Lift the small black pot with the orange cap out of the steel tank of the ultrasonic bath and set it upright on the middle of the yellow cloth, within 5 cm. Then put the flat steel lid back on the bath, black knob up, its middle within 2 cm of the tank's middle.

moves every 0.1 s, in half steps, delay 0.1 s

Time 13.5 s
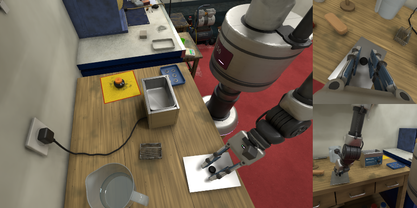C555 R551639277436570467454500589025e597517325

hold
hold
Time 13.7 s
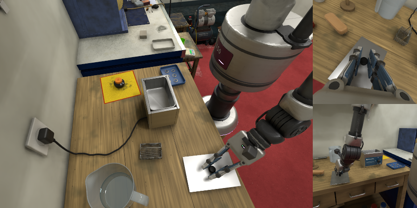C555 R551639277436569467454500589022e597517325

hold
R500476500
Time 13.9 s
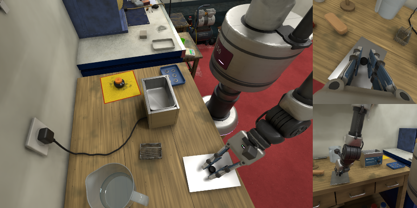C555 R551639277436569467454500589022e597517325

R500448502500502500500
R496416504500512500500
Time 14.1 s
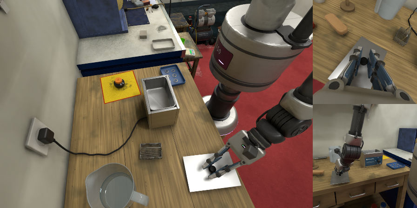C555 R551638277436570467454500589022e597516326

R493402509500522500500
R486394519500530500500
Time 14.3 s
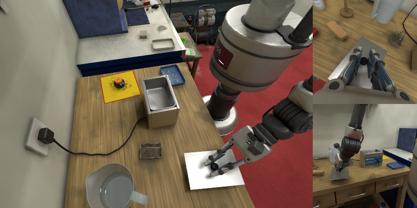C555 R550628277435570470458500591022e598510328

R479394530500534502500
R472400544500536502500
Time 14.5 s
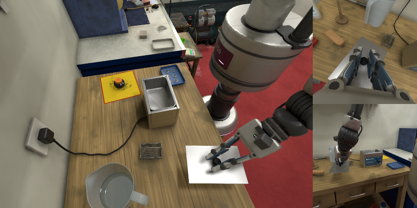C555 R549621279433570475465500594022e599503331

R467410551500534500500
R470428547502530500500
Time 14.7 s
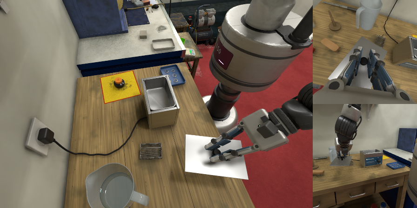C555 R546609284430569484478500598022e599496335

R475448536502522500500
R486474519
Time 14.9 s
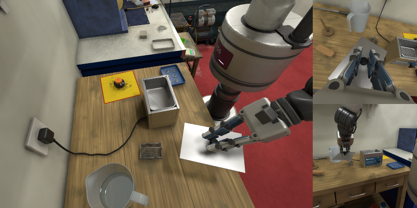C555 R543602288429570491488500599022e599491339

R493490507
R498498502500502500500
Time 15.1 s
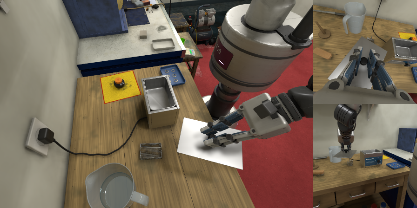C555 R542600290428570493490499600022e598489341

hold
hold
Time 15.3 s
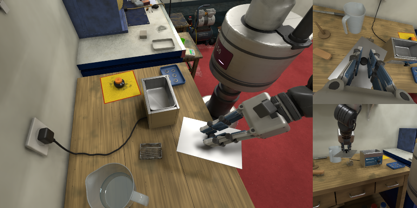C555 R542600290428569494491499600022e598489341

hold
R490500517500510502500
R477500534500520502500
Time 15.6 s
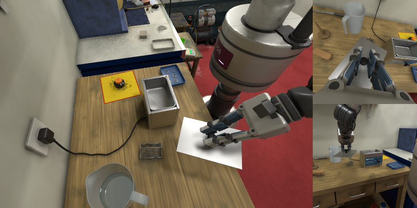C555 R542600290428570494491500600022e598489341

R463500551500530500500
R456498560500536500500
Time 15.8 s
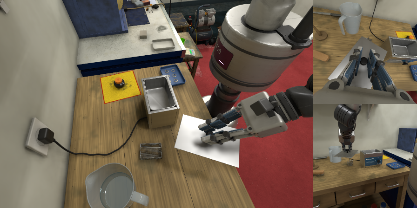C555 R541600291428569496495500600022e597489341

R456500566500540500500
R453500570500542500500
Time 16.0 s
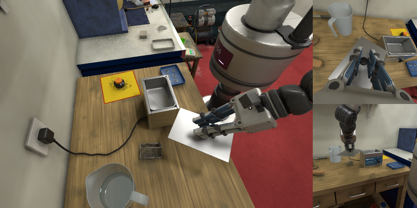C555 R537600296428569504505500600022e595490341

R454500568500542500500
R454500568500542500500
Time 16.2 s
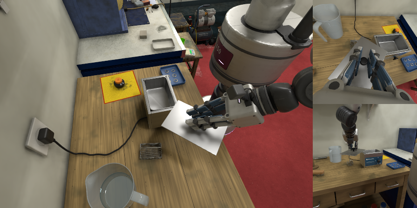C555 R532600305430569516522500598022e592490342

R456500568500540500500
R454498568500540500500
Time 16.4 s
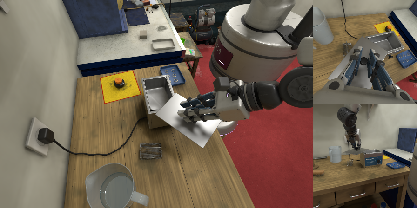C555 R527600311433570525535500594022e588491342

R454498568500542502500
R454500568500542502500
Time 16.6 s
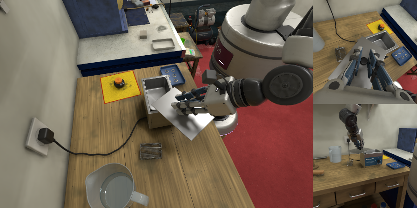C555 R523600318437570534547500588022e584492343

R456500566500540500500
R456498568500540500500
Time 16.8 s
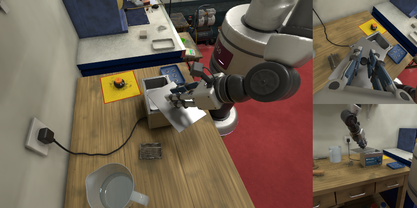C555 R519600324442569542559500581022e580493344

R456500568500540500500
R456504564500538500500
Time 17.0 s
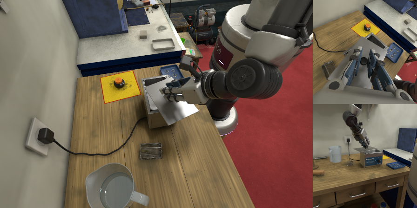C555 R514600331448570550569500572022e575494346

R461516557502530500500
R468526547502520500500
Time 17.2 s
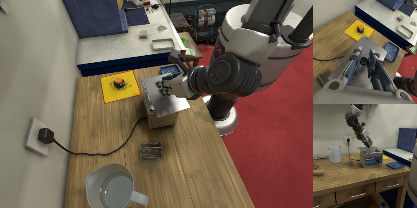C555 R511600336453570554576500565022e571496347

R481534530500510502500
R491530511500504502500
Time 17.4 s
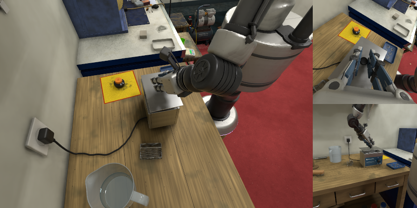C555 R507602341459570559582500557022e567498348

R500524500
R500516498
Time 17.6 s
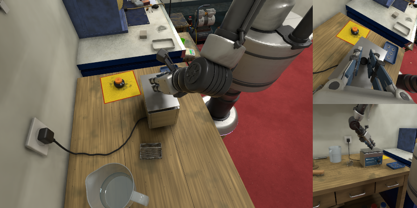C555 R506605344461570560584500555022e565500348

R500510500
hold
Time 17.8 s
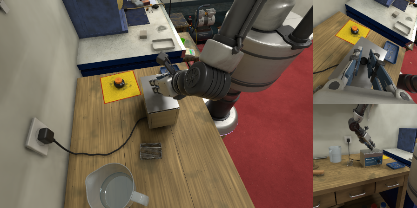C555 R506608343461569561584500554022e565502347

hold
R500504500498500500511
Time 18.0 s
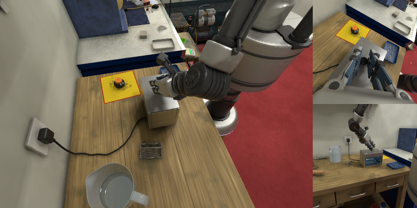C555 R506608343461569561584500554022e564502347

hold
hold
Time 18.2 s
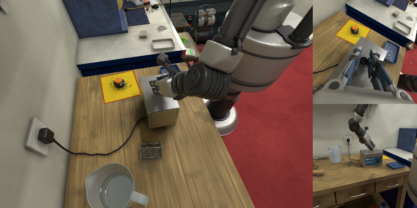C555 R506609343461569560584500554025e564502347

hold
R502488496500500500537
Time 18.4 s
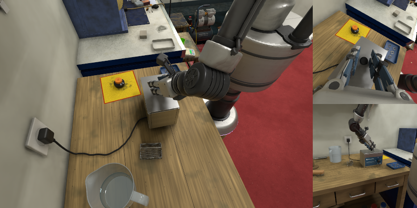C555 R506609343461570560584500554033e564502347

R507468493
R512444481
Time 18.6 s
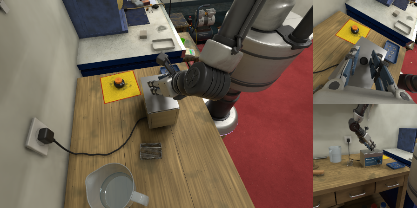C555 R506607343461570560584500554039e565502347

R521428472
R524420462
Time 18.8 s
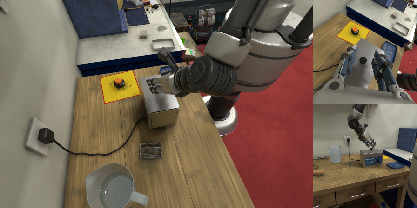C555 R507602341461570560584501555056e566499348

R528418458
R526430462
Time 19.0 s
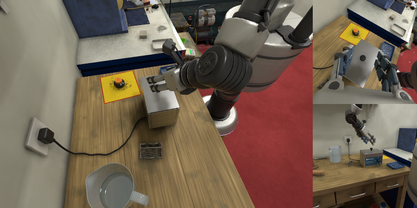C555 R510594337461570560584501555070e570495349

R521448470
R512468481
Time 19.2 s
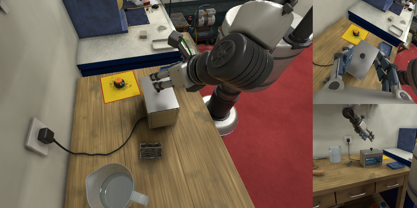C555 R512587334461570560584501555070e573492349

hold
R500496498
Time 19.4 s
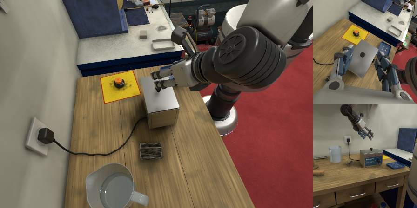C555 R513585332461570560584500555070e574491349

hold
hold
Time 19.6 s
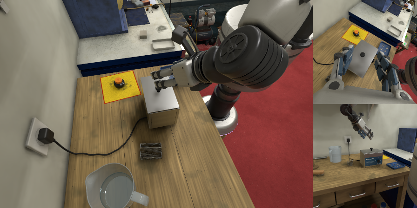C555 R513584332461570560584500555070e574491349

hold
hold
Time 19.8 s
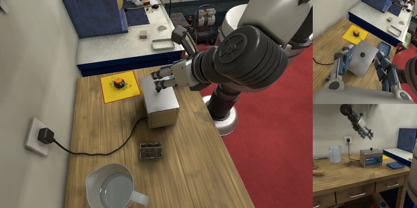C555 R513584332461570560584500554070e574491349

hold
hold
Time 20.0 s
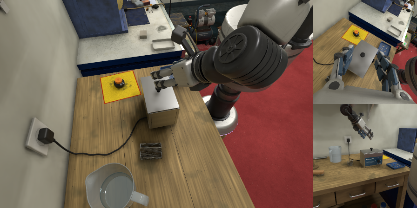C555 R513584332461570560584500554070e574491349

hold
hold
